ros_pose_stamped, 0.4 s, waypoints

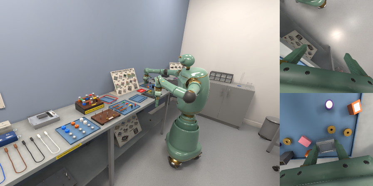R 552 -508 25, 1 0 -100, 36 93 0, 46. L 433 331 123, 1 0 -100, -1 100 0, 110. Base. Camera 535 1407 627, 4 -93 -37, -100 -7 7
right_pose: {position: {x: 0.5523, y: -0.5077, z: 0.0252}, orientation: {x: 0.181, y: 0.983, z: 0.000, w: 0.006}}
right_gripper: {position: 0.0456}
left_pose: {position: {x: 0.4328, y: 0.3307, z: 0.1231}, orientation: {x: -0.003, y: 1.000, z: -0.001, w: 0.003}}
left_gripper: {position: 0.1100}
base: {forward: 0.0000, left: 0.0000, turn_left: 0.000}

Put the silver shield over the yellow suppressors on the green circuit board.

right_pose: {position: {x: 0.5486, y: -0.4945, z: 0.0893}, orientation: {x: 0.185, y: 0.983, z: -0.001, w: 0.006}}
right_gripper: {position: 0.0356}
left_pose: {position: {x: 0.4328, y: 0.3306, z: 0.1231}, orientation: {x: -0.003, y: 1.000, z: -0.001, w: 0.003}}
base: {forward: -0.0001, left: -0.0001, turn_left: 0.000}
